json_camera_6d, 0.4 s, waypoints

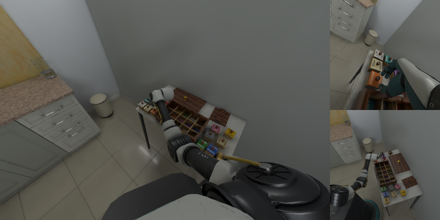R -70 -25 838, -3 65 76, -60 -62 51, 22, tips 15 28 124, 24 65 125, 7 65 125, -10 40 66, -21 39 59. Base. Camera 699, 0 -68 -74
{"arm": {"position": [-0.070, -0.025, 0.838], "rotation": [-0.801, 0.441, -0.404, -0.598, -0.620, 0.509], "gripper": 0.022, "thumb": [0.015, 0.028, 0.124], "index": [0.024, 0.065, 0.125], "middle": [0.007, 0.065, 0.125], "ring": [-0.010, 0.040, 0.066], "little": [-0.021, 0.039, 0.059]}, "base": [0.000, 0.000, 0.000]}

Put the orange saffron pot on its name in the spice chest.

{"arm": {"position": [-0.084, -0.017, 0.857], "rotation": [-0.807, 0.438, -0.396, -0.590, -0.629, 0.507], "gripper": 0.023, "thumb": [0.015, 0.028, 0.124], "index": [0.024, 0.065, 0.125], "middle": [0.007, 0.065, 0.126], "ring": [-0.010, 0.040, 0.066], "little": [-0.021, 0.039, 0.059]}, "base": [0.000, 0.000, 0.000]}
